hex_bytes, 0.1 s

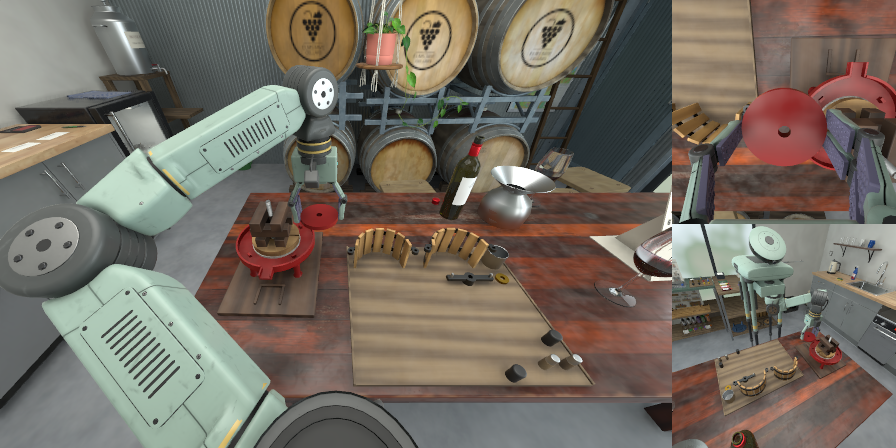R -38 314 412, 1 100 -1, -100 1 2, 87. Base. Head 0 40. Camera 554, 0 64 77, 100 0 0

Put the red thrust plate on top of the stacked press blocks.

74C8F778E7FE7FB8115E1800800800800800
